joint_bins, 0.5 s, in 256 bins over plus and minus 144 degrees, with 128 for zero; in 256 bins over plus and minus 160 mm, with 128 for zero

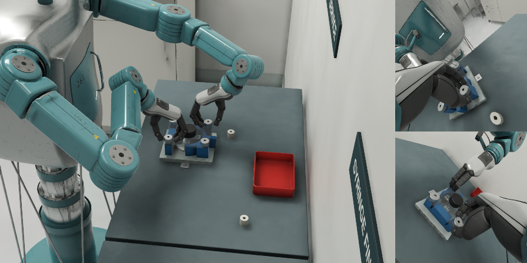R joints 64 27 -83 133 26 -101 84, 367 -42 74, 0 0 -100, 98 18 0, 28, tips 15 26 124, 24 68 126, 7 68 125. L joints 84 -3 -86 37 107 -109 -131, 473 45 73, 0 0 -100, 99 10 0, 28, tips 14 -25 125, 24 -69 126, 7 -68 126. Torso joints 345. Base. Camera 600 -1296 1062, -9 79 -61, 99 12 0

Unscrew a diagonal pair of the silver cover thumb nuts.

128 128 128 128 128 128 128 53 128 131 129 128 123 128 128 124 128 128 128 128 129 128 128 129 51 129 123 128 128 132 128 128 132 128 128 128 128 128
